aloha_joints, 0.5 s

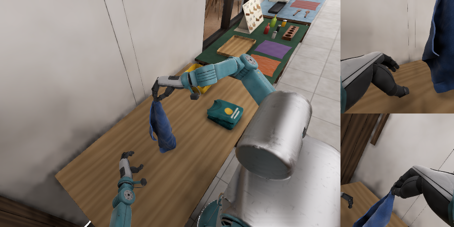R joints 115 37 -73 115 57 -67 73, 541 -32 1228, 40 38 -84, 84 21 49, 0, tips 14 42 125, 21 48 125, 6 49 127. L joints 82 58 -96 101 122 2 -3, 574 147 931, 17 -73 -67, -91 15 -39, 63, tips 15 -8 124, 21 -85 125, 4 -85 125. Torso joints 267. Base. Camera 154 329 1719, 44 -50 -75, -80 -60 -7
[1.425, 1.018, -1.680, 1.770, 2.123, 0.031, -0.054, 0.65, 0.015, -0.008, 0.124, 0.021, -0.085, 0.125, 0.004, -0.085, 0.125, 2.004, 0.640, -1.283, 1.999, 0.989, -1.173, 1.280, 0.00, 0.014, 0.042, 0.125, 0.021, 0.048, 0.125, 0.006, 0.049, 0.127, 0.267, 0.000, 0.000, 0.000]

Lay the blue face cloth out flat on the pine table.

[1.240, 1.016, -1.543, 1.839, 2.209, 0.141, 0.060, 0.65, 0.015, -0.008, 0.124, 0.021, -0.085, 0.125, 0.004, -0.085, 0.125, 2.003, 0.641, -1.283, 2.000, 0.988, -1.173, 1.282, 0.00, 0.019, 0.071, 0.111, 0.019, 0.032, 0.117, 0.005, 0.037, 0.120, 0.267, 0.000, 0.000, 0.000]
